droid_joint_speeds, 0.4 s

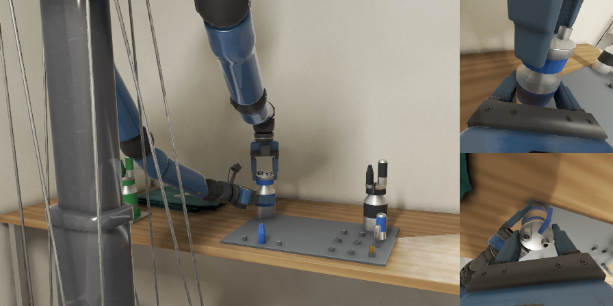R joints -19 49 36 0 -85 168, 655 -15 993, 0 0 -100, 52 -85 0, 62. L joints -17 19 42 137 -19 38, 656 -15 916, 83 -49 -26, -51 -86 -1, 71. Torso joints 830. Base. Camera -775 -730 1338, 85 51 -16, 51 -86 -3

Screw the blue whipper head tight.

[0.00, 0.01, -0.03, 0.00, 0.01, 0.00, 0.17, 0.00, 0.00, -0.01, 0.01, 0.00, -0.01, 0.36, 0.000, 0.000, 0.000, 0.000]
